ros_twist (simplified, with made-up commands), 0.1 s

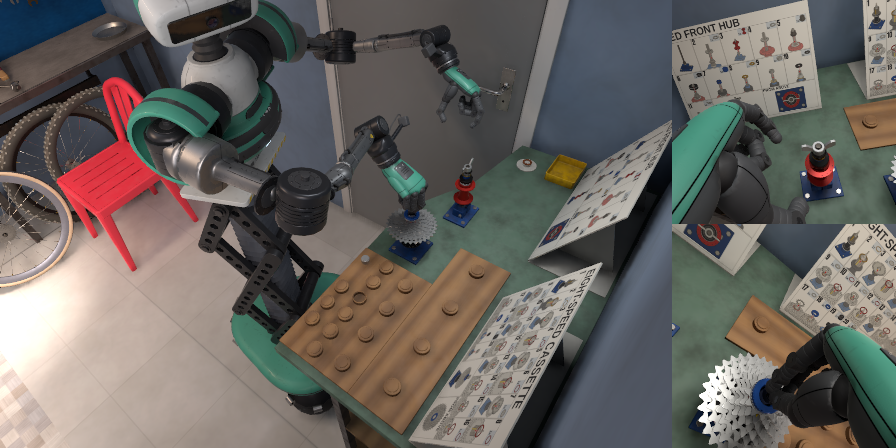R 444 -1 167, 1 0 -100, 90 -43 1, 0, tips 15 41 124, 24 49 125, 6 50 124, -10 40 65, -21 39 58. L 525 214 271, -8 -42 -90, -98 19 -1, 40, tips 15 -9 117, 15 -85 118, 6 -43 75, -9 -40 66, -21 -39 60. Base. Camera 567 -792 995, -26 62 -74, 95 28 -10

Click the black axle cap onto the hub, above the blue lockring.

right_twist: {linear: {x: -0.002, y: 0.001, z: 0.003}, angular: {x: 0.00, y: 0.00, z: 0.00}}
right_gripper: {position: 0.000}
right_thumb: {thumb_x: 0.004, thumb_y: 0.028, thumb_z: -0.015}
right_index: {index_x: -0.006, index_y: -0.014, index_z: -0.008}
right_middle: {middle_x: 0.000, middle_y: -0.013, middle_z: -0.006}
right_ring: {ring_x: 0.000, ring_y: 0.000, ring_z: -0.013}
right_little: {little_x: 0.002, little_y: 0.000, little_z: -0.014}
left_twist: {linear: {x: 0.000, y: 0.000, z: 0.000}, angular: {x: 0.00, y: 0.00, z: 0.00}}
left_gripper: {position: 0.040}
left_thumb: {thumb_x: 0.000, thumb_y: 0.000, thumb_z: 0.000}
left_index: {index_x: 0.000, index_y: 0.000, index_z: 0.000}
left_middle: {middle_x: 0.000, middle_y: 0.000, middle_z: 0.000}
left_ring: {ring_x: 0.000, ring_y: 0.000, ring_z: 0.000}
left_little: {little_x: 0.000, little_y: 0.000, little_z: 0.000}
cmd_vel: {linear: {x: 0.000, y: 0.000}, angular: {z: 0.00}}
